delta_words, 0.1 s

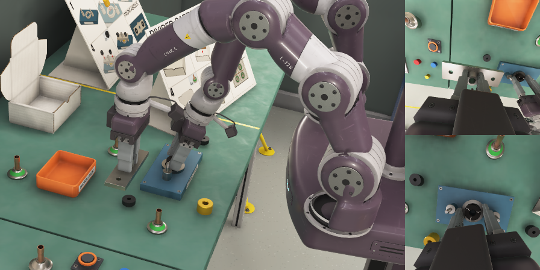R 42 904 1344, -32 95 -2, -6 -1 100, 46. L -58 790 1149, 0 100 0, 27 0 96, 24. Base. Camera 948, 6 52 85, 99 -12 0

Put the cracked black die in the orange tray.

R right 0 ccw 1 close 40 L up 2 close 23
